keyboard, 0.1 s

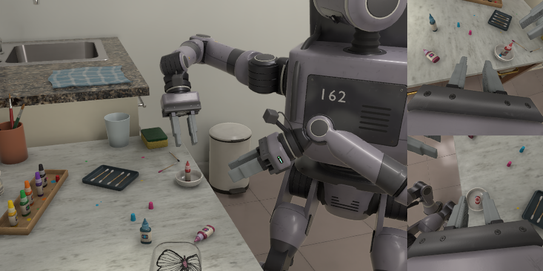R -44 427 994, 16 80 -58, -96 0 -27, 30. L 72 446 864, -86 50 6, 7 0 100, 33. Camera 539, 0 38 92, 100 0 0

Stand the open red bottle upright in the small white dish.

R> a1 r7 w3
